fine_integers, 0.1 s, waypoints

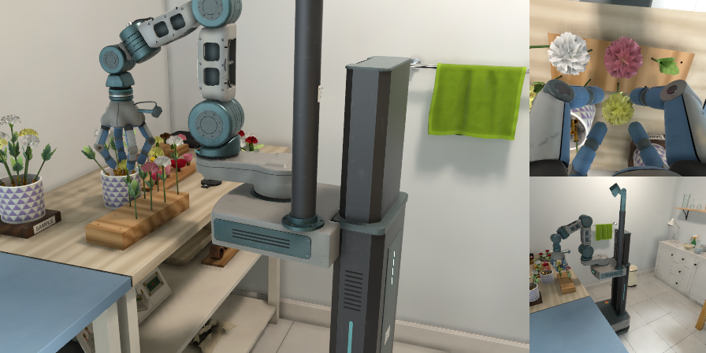R 471 74 972, -1 0 -100, 58 82 0, 53, tips 0 -37 157, 35 0 156, 0 35 156, -35 0 156. Base. Camera -454 1178 1385, 41 -86 -31, -90 -43 1
47116,7369,97227,-9461,-29911,60,5301,0,-3737,15662,3504,0,15580,0,3464,15566,-3464,0,15560,0,0,0

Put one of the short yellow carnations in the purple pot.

47098,7365,96530,-9429,-29999,92,6323,0,-4160,15829,4135,0,15707,0,4084,15741,-4084,0,15735,0,0,6
